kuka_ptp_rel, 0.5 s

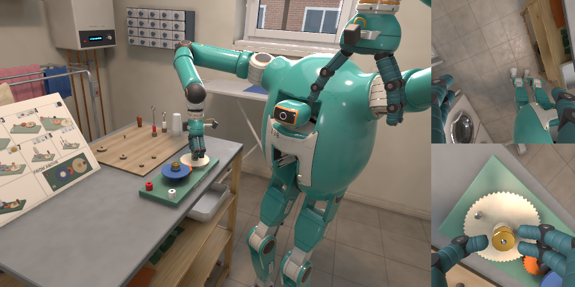R joints 82 83 -85 132 84 -69 -1, 336 -254 55, 2 4 -100, 36 93 4, 34, tips 0 -26 129, 12 25 131, -12 25 131. L joints 116 79 -66 96 119 -115 141, 395 279 405, 0 0 -100, 0 -100 0, 126, tips 0 75 145, 12 -74 147, -12 -74 147. Torso joints 480. Base. Camera 899 482 540, -61 -67 -42, -76 65 5

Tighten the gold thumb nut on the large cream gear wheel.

R: PTP_REL {A1 1.55, A2 -0.11, A3 -1.69, A4 -0.19, A5 -0.03, A6 0.75, A7 -58.34}
R: GRIP(33.9)
L: PTP_REL {A1 0.07, A2 0.04, A3 0.04, A4 -0.02, A5 0.00, A6 -0.05, A7 -0.01}
